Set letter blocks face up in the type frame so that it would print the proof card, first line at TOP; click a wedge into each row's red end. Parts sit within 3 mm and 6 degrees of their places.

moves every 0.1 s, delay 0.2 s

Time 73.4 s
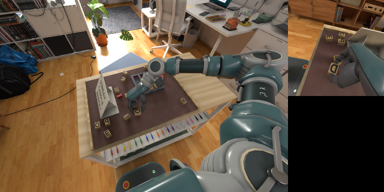C554 R494619314504591459400501491013t515526624i515566625m506544567r490540560l479540554e587557314

R508498528500542500500m500500497l500501498
R507498526500540500500
R506498523500537500500m500501498r500501499l500501498
R505499521500535499500
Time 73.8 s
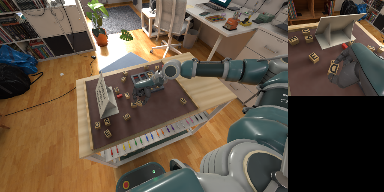C554 R496618326480591464413501549013t515526624i515566625m506544564r490541557l478541552e599555304

R505500521500535499500
R505500522500537500500i502487496r499501499
R505500524501540500500e498519500
R505500526501543500500e493522507
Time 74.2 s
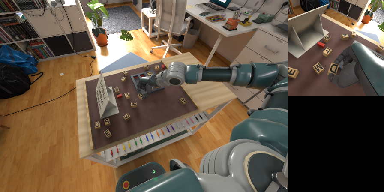C554 R498618336466591477448502585014t515527624i515566625m506545562r490542557l478541551e603554300

R505501527500544500500
R504500528501544500500
R504502528501544499500
R504503528500544499500e461513531
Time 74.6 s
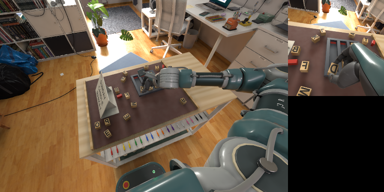C554 R501619350460591504512501599014t515526624i515566625m506545562r490542556l478542551e597562306

R503503527500544499500e458512531
R502503527500544499500e454513529
R502504526500544499500e451509527
R502504525500541499500e453508522
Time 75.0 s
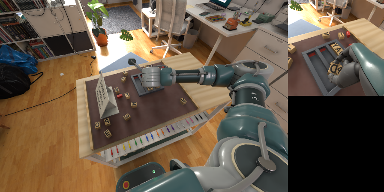C554 R503620362470591527567500574014t515526624i515566625m506545562r490542556l478542551e581568317

R501502519500531499500e464506515
R501501511499520499500
R501499504500510499500
hold
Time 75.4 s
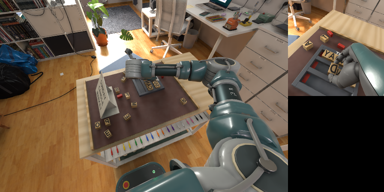C554 R505621371484591537592499540014t515526624i515566625m506545562r490542556l478542551e568570323

R499500499
hold
R499501499
R500506498500498500500
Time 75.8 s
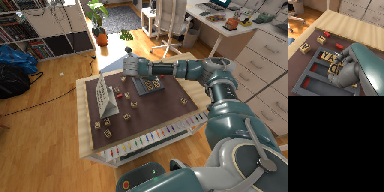C554 R505621372487592538594499534014t515526624i515566625m506545562r490542556l478542551e565570324

R500511498
R501513498500498501500
R500512498
R501509496500500500500
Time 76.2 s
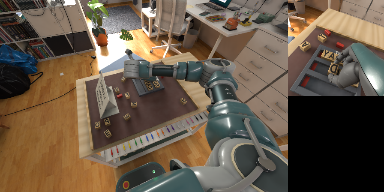C554 R505624371486592538593499536014t515526624i515566625m506545562r490542556l478542551e566572324

R500506496
R500503496
Rt500509498i501491498r500501500
R500501499t499503499i500497499r500501500
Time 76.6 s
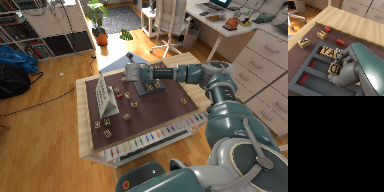C554 R505627371486591538593499537014t515526624i515566625m506545562r490542556l478542551e566573323

R499502499t499499500i500501500r500499500
R499501499t499498500i500501500r500499500
R498498499t499497500i500502500
R499489499i500502500
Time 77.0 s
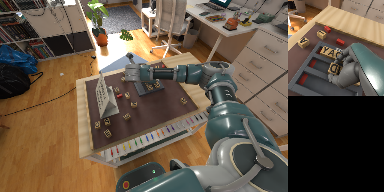C554 R505628371486591538593500537016t516526624i515568625m506545562r490542556l478542551e566574323

R498480500500498500500t500497500i500502500
R495482502499493499500t500497500i500502500m500500501r500500501l500500501e504487502
R491489506497485498500i500502500m500499506r500500503l500499503
R485494511495474497500i500502500r500499504l501497504
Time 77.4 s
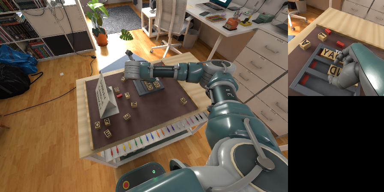C554 R505623371485592537592500539020t515523624i515570625m506545562r490542556l478542551e566572323

R479494514494465496500i500502500m500500506r500499507l500499504
R476493516494461494500m500500506l501500502e506486500
R474494516495459493500m500500505r500500504l501500502e503486501
R474495516496459493500m500500504r500500502l501500502e502488501
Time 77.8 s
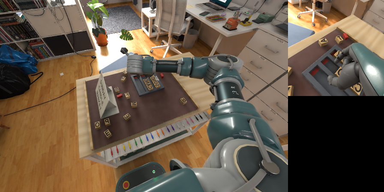C554 R496620376478596519565500576022t515521624i515573625m506544570r490541563l478540555e569566324

R474497515497459492500r500500502e498492502
R473498515499460492500l500500502e492494504
R472500514500460492500e489494505
R472501514501460492500l500500502
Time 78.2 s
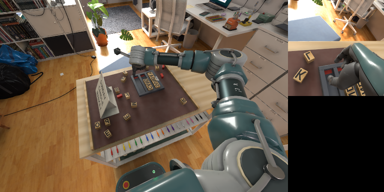C554 R486620382483598502514501599023t515521624i515573625m506544574r490541566l479540557e567562325

R472502514502459492500
R473504513503459492500l500500501
R474504512504462493500
R480503508504472496500
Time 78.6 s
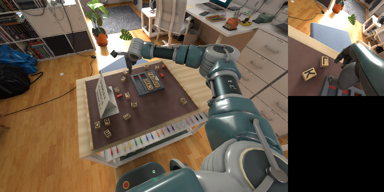C554 R477621387494600496464501593023t515521624i515573625m506544574r490541566l478540559e563560327

R488502504503482498500
R495501501502491499500
hold
R499499498500500500500
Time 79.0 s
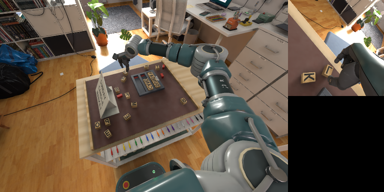C555 R471622391501600499433501574023t515521624i515573625m506544574r490541566l478539559e555562329

hold
R499501499
R500508498e497500501
R500516497e496504501
R500517498
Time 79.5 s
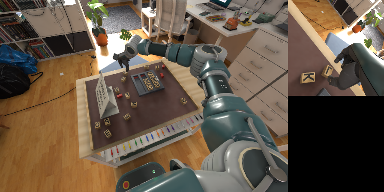C554 R470623391501600499433501574023t515521624i515573625m506544574r490541566l478539559e555562329

R499514498t500502500i500498500
R499507499t500504500i500496500
R500504499
R500501499t500504500i500496500
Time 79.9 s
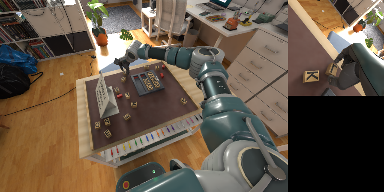C555 R470629391500600499433501574021t515522624i515572625m506544574r490541566l478539559e554564329

R500499499t500503500i500496500
R499495498t500503500i500496500
R500490498t500499500i500499500
R500482499t500505499i500495499m500500499r500500499l501500499
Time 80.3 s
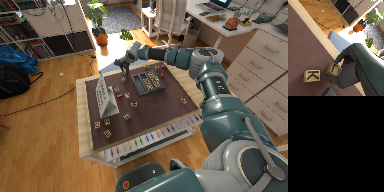C554 R470630391501600499433501574016t515525624i515569625m506544574r490541566l478539559e554564329

R501479499500499500500t501511497i501490497m500500497r500500497l501500497
R505483496500494500500t501514497i502487497
R512489493500487500500i502488497m500500497r500500497
R522491490500477500500t501513497i502487497m500500497r500500497l500500498
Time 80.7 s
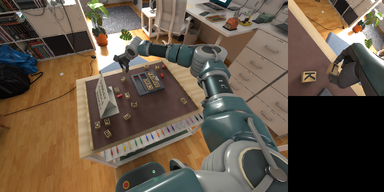C554 R471623391501600499432501573014t515527624i515567625m507544572r490541564l479540558e555562329

R529491487500469500500t501513497m500500497l501500498
R533492485500465500500m500500497r500500497l501501498
R533495485500464500500m500500497r500500497l500501498
R532499485499464500500e510507495
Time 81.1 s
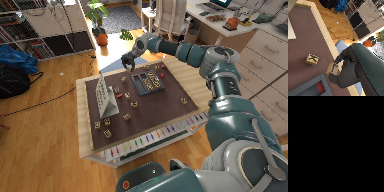C554 R480619386501600499411501546013t515527624i516567625m507544569r490540561l479540555e563562326

R533502485499464500500m500500497r500501497l500500498e506504497
R533503485500464500500
R532505485500466500500m500500497l500501498
R523505488499475499500
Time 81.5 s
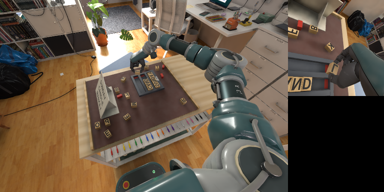C554 R494619381501600499400501497013t515527624i516567625m507544565r490541558l479541553e569564324

R514503492499484499500m500501499r500501499
R506501496500492499500
hold
hold
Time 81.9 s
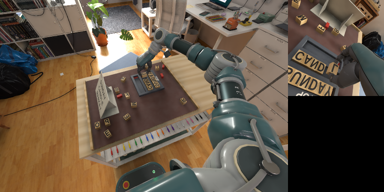C554 R502621377501600499406500465014t515527624i516567625m507545563r490542556l478542551e569566323

R500501498
R501506498500501499500
R502512498500502499500
R502514498500502500500
R501513498
